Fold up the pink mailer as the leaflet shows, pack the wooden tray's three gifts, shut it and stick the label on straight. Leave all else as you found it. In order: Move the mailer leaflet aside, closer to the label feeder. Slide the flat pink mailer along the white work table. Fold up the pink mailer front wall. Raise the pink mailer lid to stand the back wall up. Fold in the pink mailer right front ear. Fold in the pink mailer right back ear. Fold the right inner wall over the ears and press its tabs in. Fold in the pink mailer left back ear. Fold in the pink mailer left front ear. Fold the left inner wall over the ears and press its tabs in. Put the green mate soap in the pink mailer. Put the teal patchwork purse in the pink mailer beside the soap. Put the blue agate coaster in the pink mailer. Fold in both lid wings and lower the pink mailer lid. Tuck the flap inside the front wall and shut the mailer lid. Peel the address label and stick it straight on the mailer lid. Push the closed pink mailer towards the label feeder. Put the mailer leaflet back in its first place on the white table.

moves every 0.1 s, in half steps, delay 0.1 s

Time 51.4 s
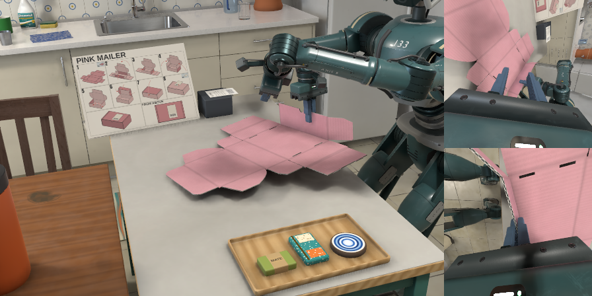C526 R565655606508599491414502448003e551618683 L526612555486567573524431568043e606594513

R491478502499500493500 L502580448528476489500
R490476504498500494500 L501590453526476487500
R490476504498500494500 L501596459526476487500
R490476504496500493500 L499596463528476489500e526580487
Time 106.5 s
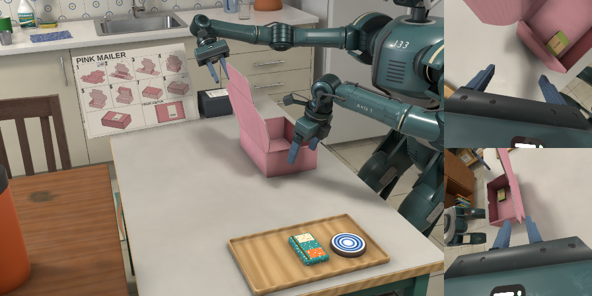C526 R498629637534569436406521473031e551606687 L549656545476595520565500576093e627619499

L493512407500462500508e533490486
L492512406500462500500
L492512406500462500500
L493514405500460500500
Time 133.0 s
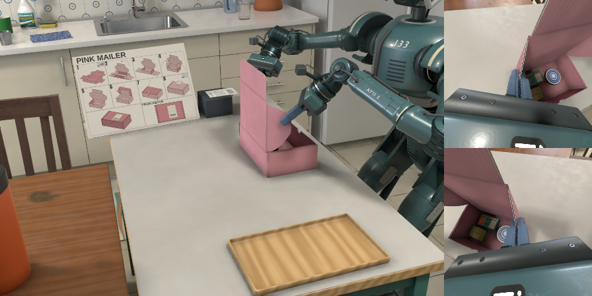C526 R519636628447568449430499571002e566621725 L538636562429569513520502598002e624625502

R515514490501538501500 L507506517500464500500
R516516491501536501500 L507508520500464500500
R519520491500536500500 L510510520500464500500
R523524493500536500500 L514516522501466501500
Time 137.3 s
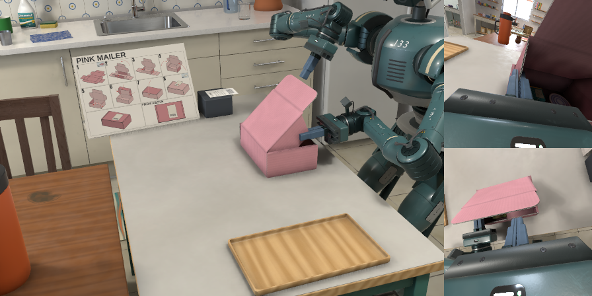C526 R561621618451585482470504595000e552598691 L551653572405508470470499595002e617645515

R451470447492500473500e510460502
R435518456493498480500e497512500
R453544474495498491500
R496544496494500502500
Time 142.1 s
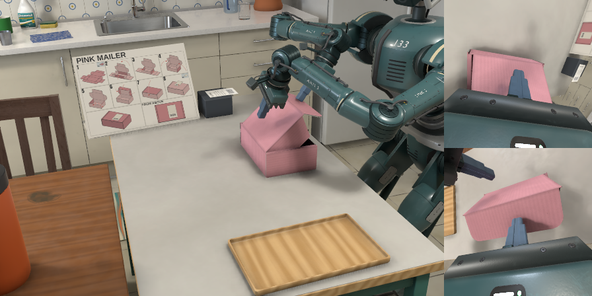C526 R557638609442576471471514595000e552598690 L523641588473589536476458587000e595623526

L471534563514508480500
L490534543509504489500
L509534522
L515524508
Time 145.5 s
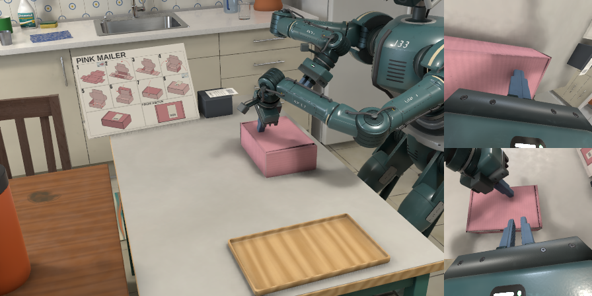C526 R552639617435573481460488591013e553595694 L525659602487588546477452585000e592632537

R434494561527482516500e525488571 L557464516
R434502567527482516504e528502577 L568478517
R433510572527484516500e531510577 L568508517
R434516577529484517503 L560528516
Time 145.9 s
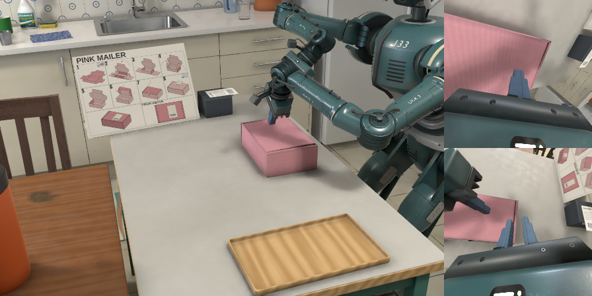C526 R538637630428568486452465580020e558592709 L536654605487588545477453585000e594632532

R439522578529482517500 L536530511
R443526580527482516500 L513524502
R447528585527484516500 L501516501
R451528586527484516500e555522569 L500506500
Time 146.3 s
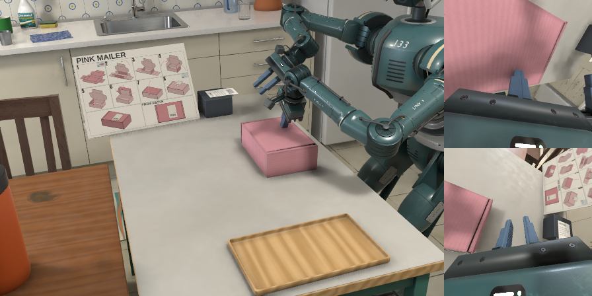C526 R525641647422561490448444564023e566597726 L544659607487588546477453585000e598637530

R458530588529484515500 L496478496
R462530590527484516500 L491452487497500500500
R470530590527482516500 L486448467496500498500
R476528591527482516500 L486458448493500498500
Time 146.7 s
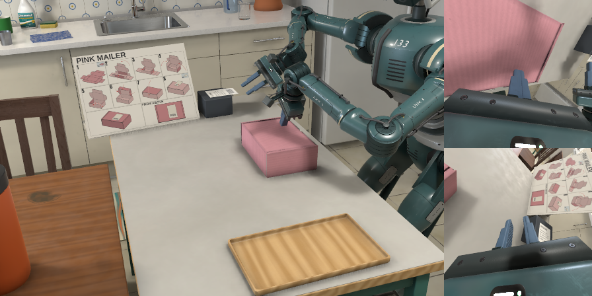C526 R515647665416553492449426545023e579602740 L543655605487588545477453585000e597634530

R485526591527484516500 L487470437492500497500
R489524593527484516500 L487476431492500497500
R497522593527484516500 L488482438493500498500
R503520591527484516500 L489486445493500498500
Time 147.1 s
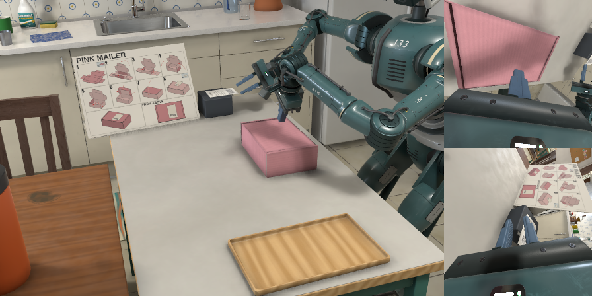C526 R511653685411544492455413522023e597608751 L540648593489591540476458588000e598628526

R509516583523484514500e588520521 L491488460494500500500
R513512569521486511500e576518516 L495492470494500500500e504484489
R511506552516490510500e560512511
R509506537511494506500 L499498496
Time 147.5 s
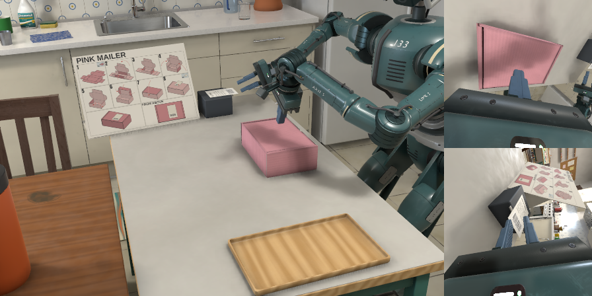C526 R513656702408536489463407500023e616612756 L538645584490593536475462589000e599625523

R503504521
R501502507
R500500500500500500500
hold
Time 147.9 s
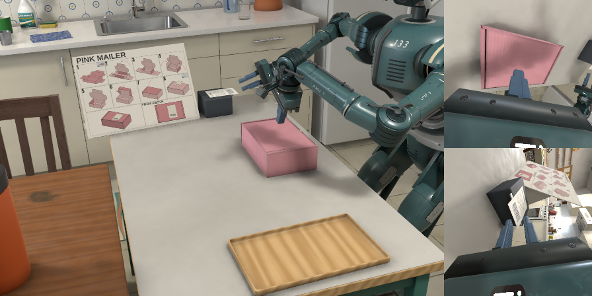C526 R514657708407534488466406495023e621613757 L538645583490593536475463589000e599624522

R500500500500500503500
R494506502498500513500
R490512504497500524500e482504497
R487514501497498530500e468496497
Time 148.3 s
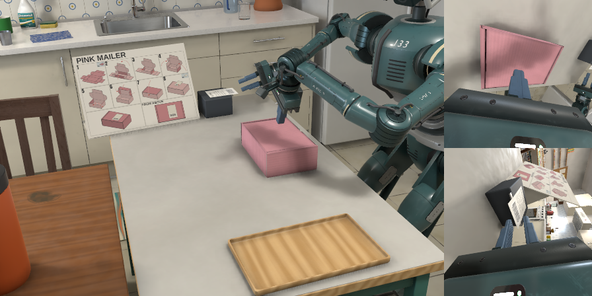C526 R513658708405528488472404495023e621613757 L538645583490593536475463589000e599624522

R489512496498498528500e458492495
R482508495497498524500e450490491
R476506494498498515500e448490490
R475504496
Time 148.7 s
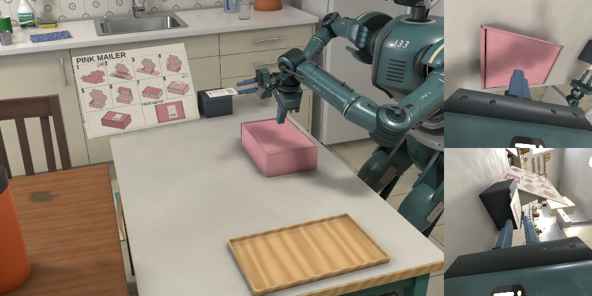C526 R510660707402510486490401497023e612612756 L538645583490593536475463589000e599624522

R480504496
R489500499
hold
R500500500499500501500
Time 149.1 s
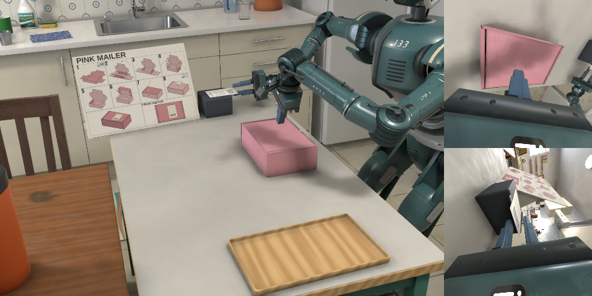C526 R507661707401509486491400497023e606611754 L538645583490593536475463589000e599624522

R500500500499500501477
R500500500
hold
hold
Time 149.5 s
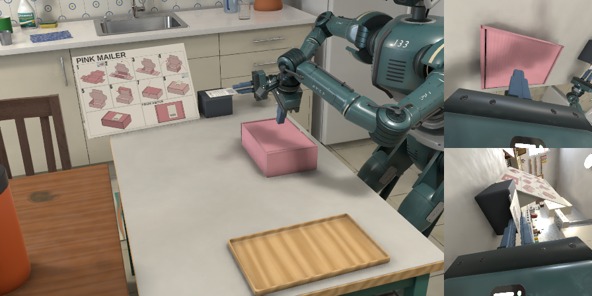C526 R507661707401509486492400498006e605611754 L538645583490593536475463589000e599624522

hold
hold
hold
hold
R511462501e538500512
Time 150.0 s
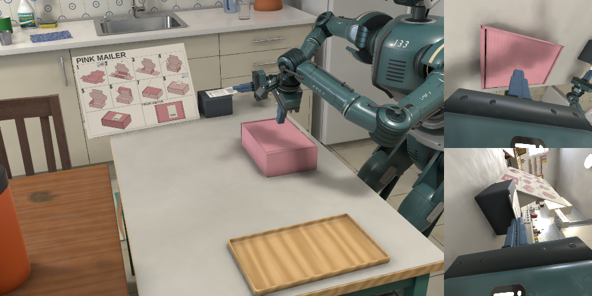C526 R507661707401509486492400498000e606611754 L538645583490593536475463589000e599624522

R523428501e568494517 Le500500500
R535426491e566492517
R531450472
R514480440500500500500
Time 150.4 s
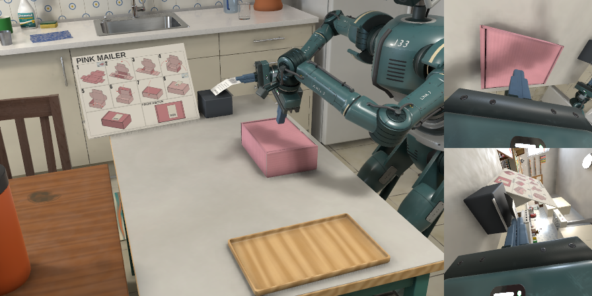C526 R511650706401509486492400498000e616610757 L539645583490593536475463589000e599625522

R497502415
R489512397
R491512396
R495508398501502501500
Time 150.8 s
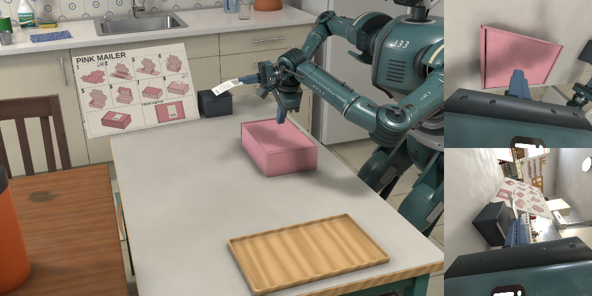C526 R512648690401509486492400498000e603610754 L538645583490593536475463589000e599625522

R499504397e390506439
R505500394e395504430
R511496397
R518496399
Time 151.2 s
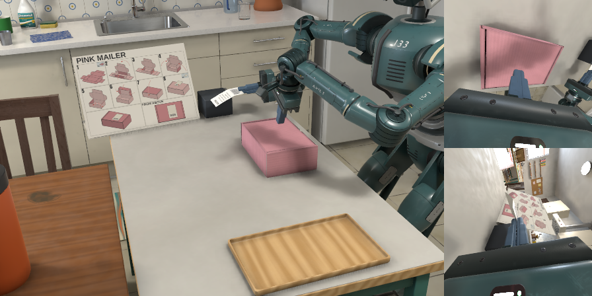C526 R512649668401508487492400498000e580612741 L538645583490593536475463589000e599624522

R524494401
R533490401500502500500e430516409
R540488403e437516398
R547490408e448520399
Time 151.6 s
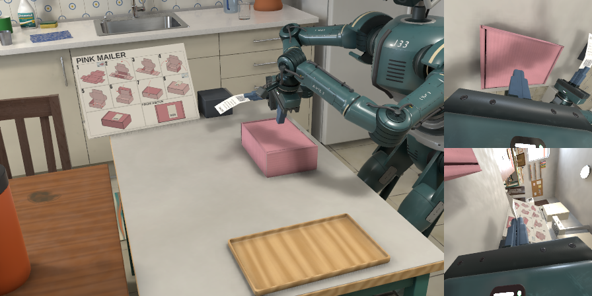C526 R517648647401509487492400498000e564616723 L538645583490593536475463590000e599624522

R552492411501500501500e458524395
R558494414e467526390
R560496417
R560500426e494554409
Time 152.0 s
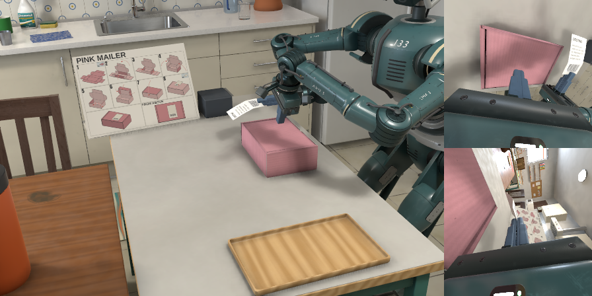C526 R527646628401508488492400498000e554620701 L538645583490593536475463589000e599624522

R556500434e524610436
R556504440e548642449
R553506445e560630450
R548506452500500500500e556596448
